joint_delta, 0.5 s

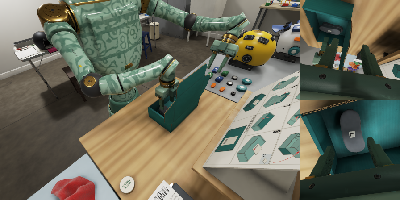R joints 62 13 -70 85 95 -118 105, 471 -37 100, 0 1 -100, 3 100 1, 63. L joints 64 36 -44 70 126 -109 -33, 567 213 213, -3 -60 -80, 100 -3 -1, 43. Torso joints 343. Base. Camera 769 -422 591, -53 49 -69, 72 69 -7

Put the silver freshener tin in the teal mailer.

R502668522655544470580507 L500500500501500500500500 B500500500
